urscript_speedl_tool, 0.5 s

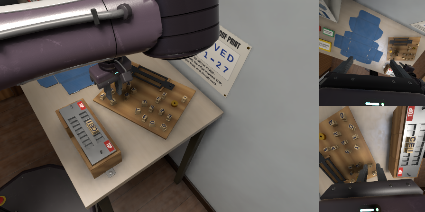R -99 534 450, 0 100 0, -75 0 -66, 25. L -225 240 748, -1 100 0, 82 0 -57, 110. Base. Camera 635, 7 79 61, 100 -8 0

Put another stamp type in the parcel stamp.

speedl(in_tool([-0.057, -0.178, 0.083, 0.00, 0.01, -0.09]), a=5) # right
rq_move(197) # right
speedl(in_tool([0.001, -0.001, 0.000, 0.00, 0.00, 0.00]), a=5) # left
rq_move(0) # left
set_base([0.000, 0.000, 0.000])
